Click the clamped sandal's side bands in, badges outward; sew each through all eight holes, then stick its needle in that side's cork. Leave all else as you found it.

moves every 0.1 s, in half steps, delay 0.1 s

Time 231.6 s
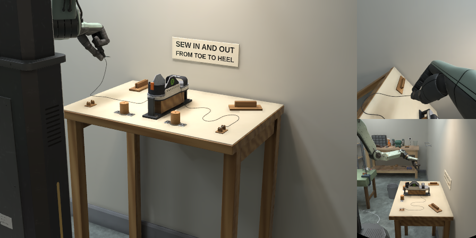C519 R430605739546588509551465579000t518547650i522563651m508553582r487549572e418555628

R577542444510504485500
R575542443510504485500
R575542443510504485500
R574538445509504487500
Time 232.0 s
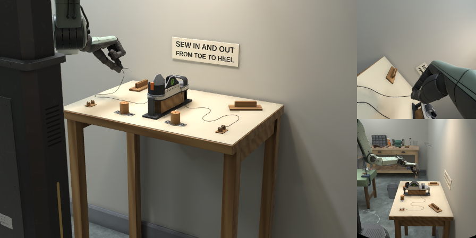C519 R448614728556582515549454574000t518547650i522563651m508553582r487549572e425561614

R569534449509502489500
R563530452505502491500
R557526454504502493500
R554520456
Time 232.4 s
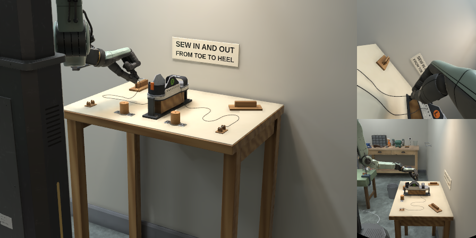C519 R463621717562577518546446571000t518547650i522563651m508553582r487549572e429563603

R550514459
R540508469
R528502481
R514500492
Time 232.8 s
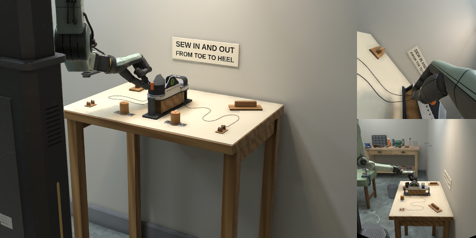C519 R473623709562576519546445570000t518547650i522563651m508553582r487549572e431564595

hold
R499500502
hold
hold
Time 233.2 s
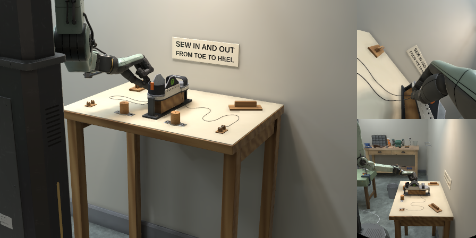C519 R474623709562576518546445570000t518547650i522563651m508553582r487549572e431564593

hold
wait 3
R504498502487502507500
R504498505476504514500
R502496508472504517500
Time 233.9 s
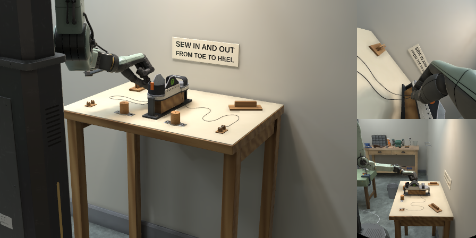C519 R475623709560579513548451573000t518547650i522563651m508553582r487549572e431564594

R502498508470504518500
R503498506470506518500
R502498505472506519500
R503498506472504519500
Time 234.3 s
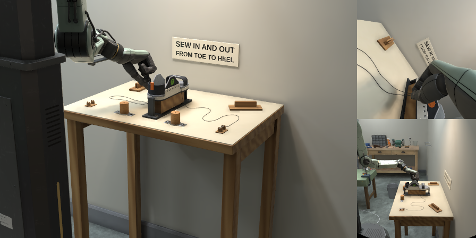C519 R475623709551586495555472579000t518547650i522563651m508553582r487549572e432563601

R503498506470504518500t502508498
R502500508470506518500t502509497i502492497
R502500508472506517500m500500499
R503500506472504517500r500501499
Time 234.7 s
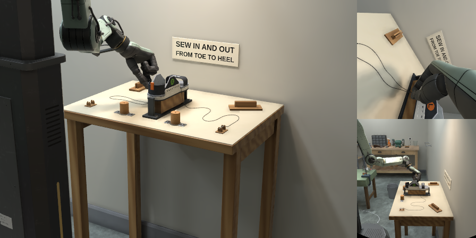C519 R475624710537588471561501580000t518547649i523563651m508553582r487549572e433561613

R503500506470504518500
R505500507470506518500
R505502507472506517500
R503502506472504517500
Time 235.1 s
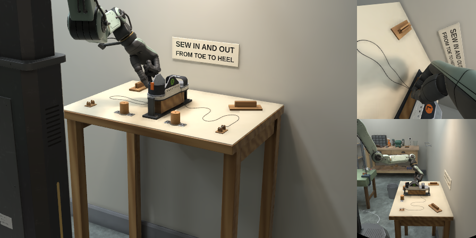C519 R475624710525583450562526574000t519548649i523563650m508553581r487550571e436556628

R502500505473504515500
R503500504485504510500
R502500501495502504500t501507498i500493498
Rt501506498
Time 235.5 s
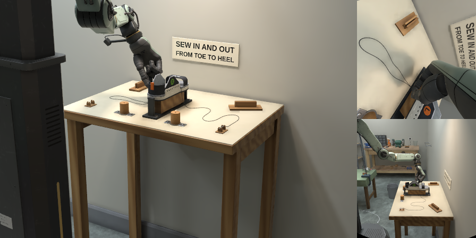C519 R475624711516576437560542567000t519548649i523563650m508553581r487550571e439549641

Rm500500501r500499501
hold
hold
hold
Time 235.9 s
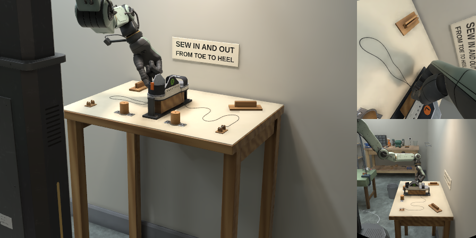C519 R475624710516576437560543567000t518547649i522562650m508553581r487550572e439549641

hold
hold
R500500496512494502500
R502500492524488506500
R502500488528488506500
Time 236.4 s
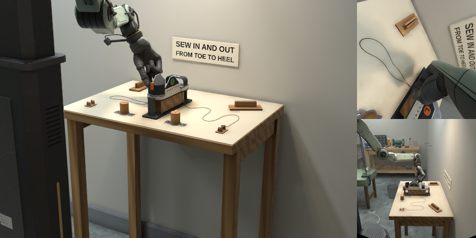C519 R475624711516577438560542568000t518547649i522562650m508553582r487549572e439551638

R504498489528488506500
R507500488522490505500
R509500489514494503500
hold
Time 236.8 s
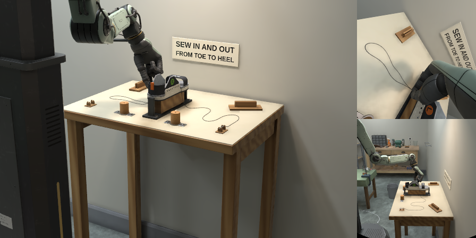C519 R476624709517590459550528582000t518547649i522562650m508553582r487549572e439558622

R503502499502500501500
hold
Rr500500501
hold
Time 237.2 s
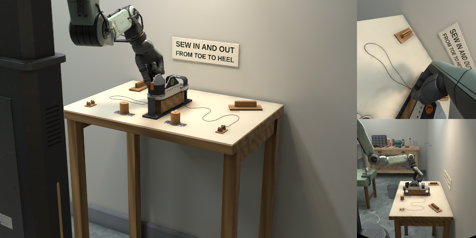C519 R477624709516591462549526583000t518547649i522562650m508553582r487549572e439559620

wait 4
R498498499498508495500
R497500501497516489500
R496500503497518489500
R499500502497518489500
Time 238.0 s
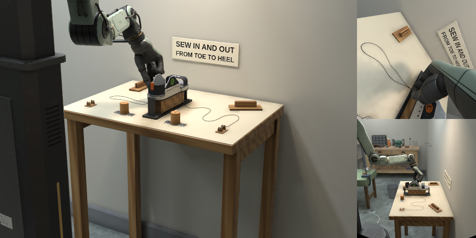C519 R477624708517590460553525581000t518547649i522562650m508553582r487549573e438558621

R499500502497518489500
R499500502497516489500
R500500500498510492500
hold
